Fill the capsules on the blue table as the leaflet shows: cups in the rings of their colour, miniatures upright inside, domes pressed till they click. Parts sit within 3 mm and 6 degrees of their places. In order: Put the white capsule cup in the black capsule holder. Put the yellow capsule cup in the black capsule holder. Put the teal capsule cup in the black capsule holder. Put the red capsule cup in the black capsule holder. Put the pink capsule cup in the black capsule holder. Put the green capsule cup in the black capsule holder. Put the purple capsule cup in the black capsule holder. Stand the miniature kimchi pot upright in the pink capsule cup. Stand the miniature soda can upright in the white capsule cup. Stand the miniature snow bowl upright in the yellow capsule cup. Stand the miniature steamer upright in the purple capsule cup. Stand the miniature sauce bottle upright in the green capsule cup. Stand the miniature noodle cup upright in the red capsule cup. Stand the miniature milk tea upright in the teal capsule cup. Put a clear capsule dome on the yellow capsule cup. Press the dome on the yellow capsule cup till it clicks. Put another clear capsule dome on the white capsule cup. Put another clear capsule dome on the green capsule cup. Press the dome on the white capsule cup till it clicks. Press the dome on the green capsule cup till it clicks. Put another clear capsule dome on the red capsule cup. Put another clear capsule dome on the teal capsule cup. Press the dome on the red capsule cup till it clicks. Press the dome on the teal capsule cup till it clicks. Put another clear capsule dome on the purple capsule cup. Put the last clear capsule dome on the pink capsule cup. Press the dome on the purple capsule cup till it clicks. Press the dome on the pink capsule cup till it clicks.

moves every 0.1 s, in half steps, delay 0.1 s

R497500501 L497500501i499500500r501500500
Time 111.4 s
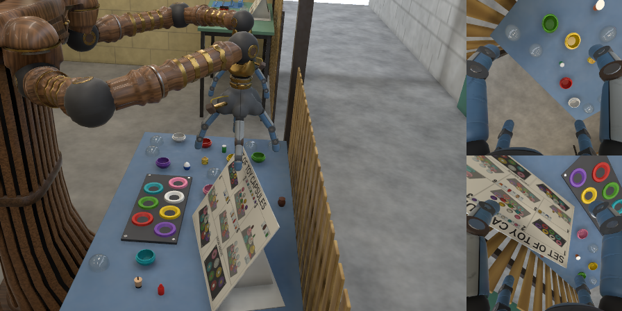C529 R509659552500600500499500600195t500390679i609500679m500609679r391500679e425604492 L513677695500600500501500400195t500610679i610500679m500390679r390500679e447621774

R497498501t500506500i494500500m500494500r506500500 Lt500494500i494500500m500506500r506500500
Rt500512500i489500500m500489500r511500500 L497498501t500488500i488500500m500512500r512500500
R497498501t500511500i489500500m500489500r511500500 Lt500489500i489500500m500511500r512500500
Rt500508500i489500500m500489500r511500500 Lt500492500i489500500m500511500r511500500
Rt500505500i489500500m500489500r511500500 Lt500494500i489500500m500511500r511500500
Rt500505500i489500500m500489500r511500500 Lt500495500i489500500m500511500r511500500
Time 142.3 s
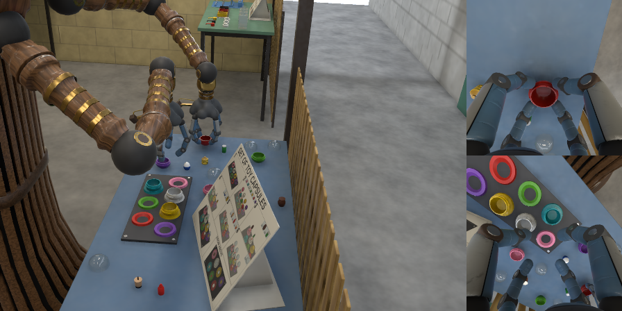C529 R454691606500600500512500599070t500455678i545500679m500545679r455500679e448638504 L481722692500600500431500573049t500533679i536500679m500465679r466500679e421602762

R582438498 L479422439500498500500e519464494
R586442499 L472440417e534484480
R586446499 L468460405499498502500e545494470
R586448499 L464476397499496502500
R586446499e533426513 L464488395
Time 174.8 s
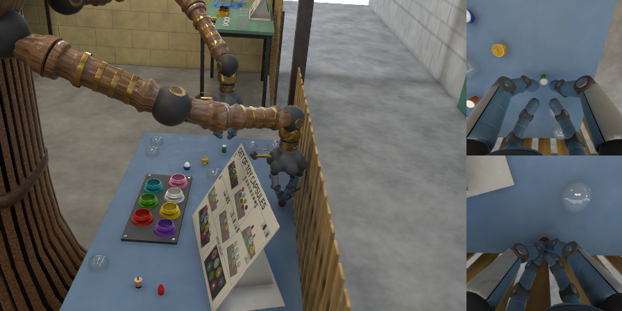C529 R551725591500600500573500568002t500491681i512501680m500513680r488501680e462627544 L501714683500600500432500573033t500526679i526500679m500474679r473500679e443586746

R497498498r510499494
R497486498
R496466499
R482438505
R463420508e502478438
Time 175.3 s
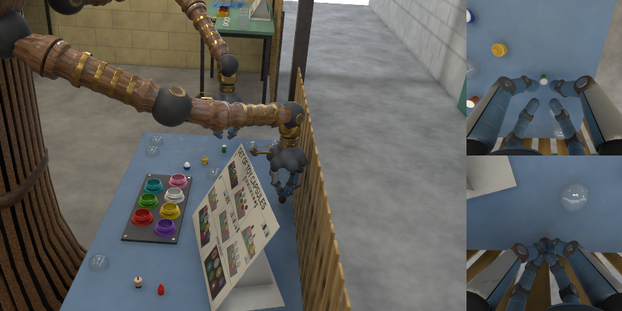C529 R550717591500600500573500568002t500492680i512501680m500514680r487501680e463625537 L501715683500600500432500573033t500526679i526500679m500474679r473500679e443586746

R439428514e496482429
R418444521
R405460524
R399472527
R392482530e483516461
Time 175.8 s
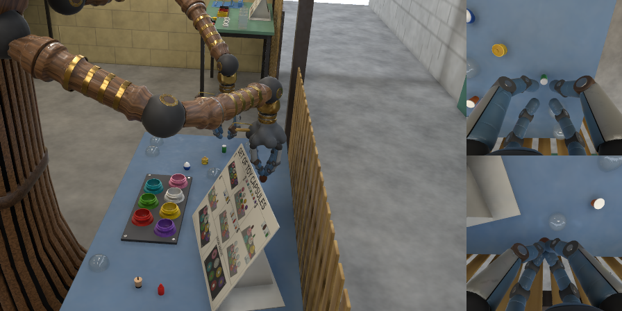C529 R528703597501600500573499568002t500492680i512501680m500514680r487501680e459626518 L501714682500600500432500573033t500526679i526500679m500474679r473500679e442586746

R390490529e483516469
R390494529e483520476
R389494530e484522484
R391494531e485522490
R392494530e487522494
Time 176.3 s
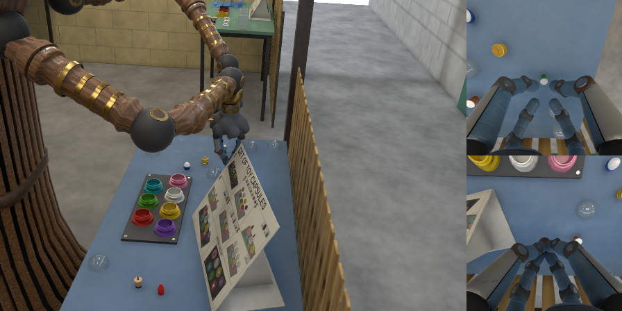C529 R498700606501600500573499568002t500492680i512501680m500514680r487501680e454631511 L501714682500600500432500573033t500526679i526500679m500474679r473500679e443586746

R390498529e488524499
R389502530e489526505
R392514530e488532511 L498498499
R397532529e484538513
R416554522
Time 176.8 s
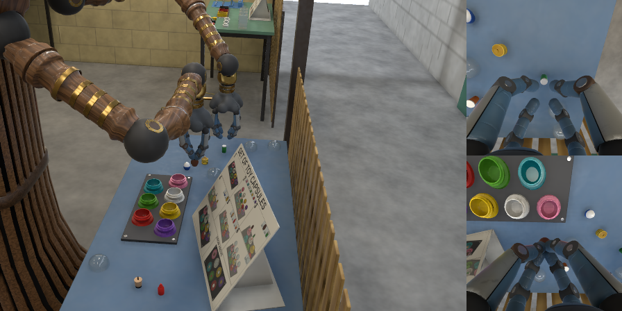C529 R469703614501600500573499568002t500492680i512501680m500514680r487501680e450639512 L501714682500600500432500573033t500526679i526500679m500474679r473500679e443586746

R438574516
R463574508
R486558503
R497538498e494508501
R498522499e498502499
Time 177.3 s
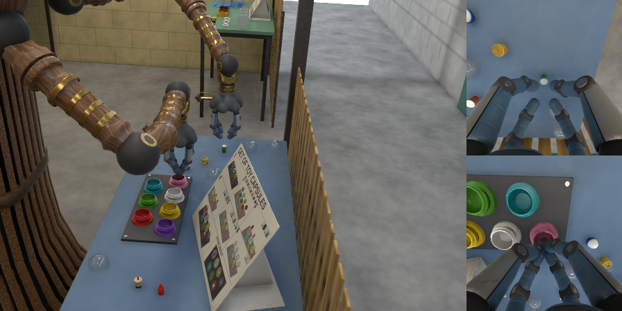C529 R461719616500600500573500568002t500492680i512501680m500514680r487501680e445647513 L501714682500600500432500573033t500526679i526500679m500474679r473500679e443586746

R498510499
hold
hold
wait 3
R501500498
hold
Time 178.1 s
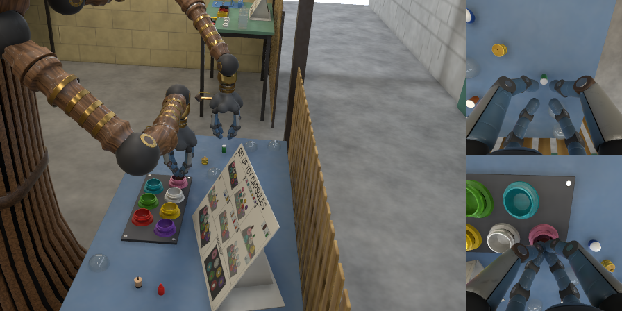C529 R461721616500600500573500568002t500492680i512501680m500514680r487501680e445648513 L501714682500600500432500573033t500526679i526500679m500474679r473500679e443586746

R498500499
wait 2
R494504498 L498516499
R492506497i490499494 L498534499
Rt500504497i494499496m500493496r506499496 L497544498
R498502499t500496498i500499498m500500498r499499498 L497546498t500497500i497500500m500503500r503500500
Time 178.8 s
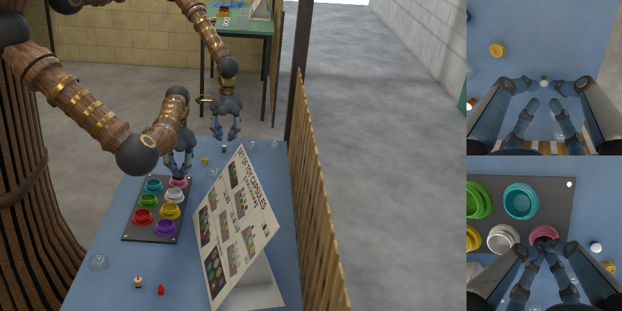C529 R460721616500600500573500568002t500492680i513501680m500514680r487501680e444648513 L501719682500600500432500573033t500526679i526500679m500474679r473500679e443591745

Rt500490499i505499499m500504499r495499499 L498538499t500495500i495500500m500505500r505500500
R498498499i505499499m500505499 L498524499t500495500i495500500
R498484499r496500500 L497514498t500495500i495500500m500505500r505500500
R497470493 Lt500495500i495500500m500505500r505500500
R498462472 Lt500495500i494500500m500505500r505500500
